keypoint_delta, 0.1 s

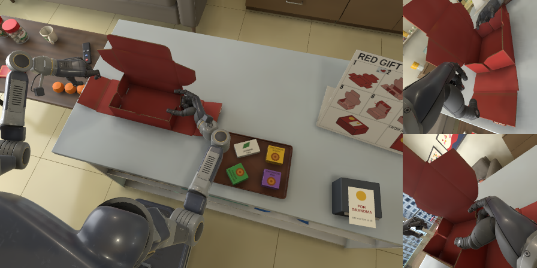R -140 880 508, -95 13 28, 28 0 96, 48, tips 23 4 125, 20 89 127, 6 44 68, -9 41 60, -21 40 55. L -465 861 595, 16 97 17, -96 19 -21, 31, tips 16 -15 108, 16 -79 108, 7 -44 74, -10 -40 66, -21 -39 60. Base. Camera 952, -4 92 39, 100 4 0

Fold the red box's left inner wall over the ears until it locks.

R498511500499497494502501503t493497500i495504499m500500502r499501501l500499502 L460522517514502488517492503t500500500i500500500m500500499r500500500l500500499 B500500500
